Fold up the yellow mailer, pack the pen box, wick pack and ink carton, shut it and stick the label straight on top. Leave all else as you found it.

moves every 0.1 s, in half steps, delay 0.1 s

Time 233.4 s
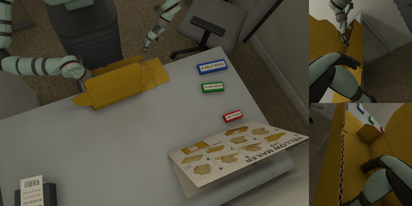C568 R455736362502600499598498482081t513494603i518589604m503590606e358695371 L508729420494599491563511577080t512510603i518411604m503410605e556643490

L449524493496484506500
L460518483496482505500
L484508486496488502500
hold
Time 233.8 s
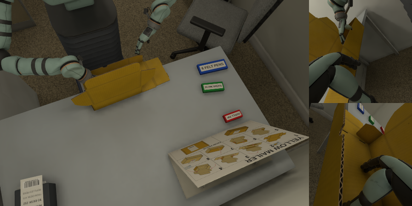C568 R455736362502600499598498482081t513494603i518589604m503592605e358695371 L500733419492599488554515583080t512510603i518411604m503410605e555657493

hold
Rm500503500
Rm500500501
Rm500496501
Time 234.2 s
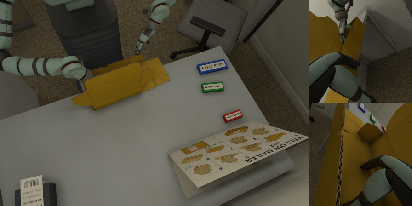C568 R455737362500600500598500482081t513493602i518589604m503599603e359695370 L500733418492599487554515583080t512510603i518411604m503410605e555657493

Ri500501500m500494502
Rm500492502
Rm500490503
Rm500488503
Rm500487504 L499498498
Rm501485504
Rm501483504 L502498486498496501500
Ri501501499m501482504 L508498462496490502500
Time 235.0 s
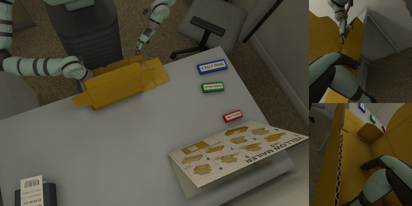C568 R455737362500600500598500482081t513492602i517588604m503599603e359695370 L500733417492599487553516583080t512510603i518411604m503410605e555658493

Rm501480504 L512498444496490502500
Ri501502499m501478504 L511494438500498500500
Rm501477504 L504492437504504498500
Rm501475504 L495492437507506496500
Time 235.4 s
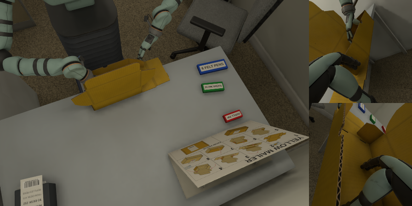C568 R456737362500600500598500482081t513491602i518589604m503597603e359695370 L503732405492599486551516585080t512510603i518411604m503411606e556662484

Ri500499500m501474504 L481492442511508499500e502502425
Ri500497501m501473504 L468490447513510503500m500500499e498502422
Ri500496501m501472503 L456492458512508505500e494510431
Ri499495502m500471503 L446496469509508509500e490518445
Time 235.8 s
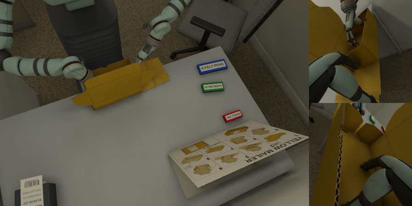C568 R456736361501600499598499482081t514491602i518588604m503596604e359695370 L497731393490599496556509582080t512510603i518412605m503411605e556663468

Ri499495502m500470503 L441498485506508508500i500498499
Ri499495501 L437498505505508506500
Rt500501500m501476501 L450500512505504504500i500497499m500500501
Rm501480502 L474500507502502504500i501496499
